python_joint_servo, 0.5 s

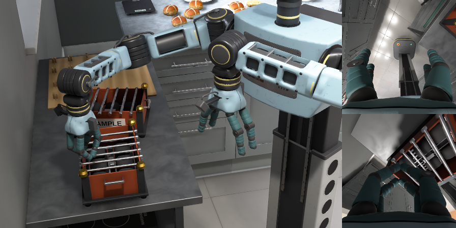R joints 76 33 -66 67 -107 101 13, 586 -241 157, -1 0 -100, -96 -28 1, 0, tips 19 -3 130, 19 10 131, -19 6 131, -19 -7 130. L joints 111 40 -88 111 -69 98 -16, 397 109 296, 0 0 -100, 0 -100 0, 112, tips 19 66 131, 19 -66 131, -19 -66 131, -19 66 131. Torso joints 792. Base. Camera 1124 804 960, -54 -67 -51, -76 65 -4
right.servo_j([1.330, 0.580, -1.148, 1.165, -1.874, 1.756, 0.229])
right.gripper.move(0.000)
right.move_thumb(0.019, -0.003, 0.130)
right.move_index(0.019, 0.010, 0.131)
right.move_middle(-0.019, 0.006, 0.131)
right.move_ring(-0.019, -0.007, 0.130)
left.servo_j([1.943, 0.691, -1.537, 1.944, -1.204, 1.715, -0.286])
left.gripper.move(0.112)
left.move_thumb(0.019, 0.066, 0.131)
left.move_index(0.019, -0.066, 0.131)
left.move_middle(-0.019, -0.066, 0.131)
left.move_ring(-0.019, 0.066, 0.131)
torso.move(0.792)
base.move(0.000, 0.000, 0.000)

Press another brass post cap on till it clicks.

right.servo_j([1.343, 0.413, -1.185, 0.973, -1.915, 1.688, 0.213])
right.move_thumb(0.019, -0.003, 0.129)
right.move_index(0.019, 0.007, 0.130)
right.move_middle(-0.019, 0.003, 0.129)
right.move_ring(-0.019, -0.004, 0.129)
left.servo_j([1.942, 0.692, -1.536, 1.945, -1.203, 1.714, -0.285])
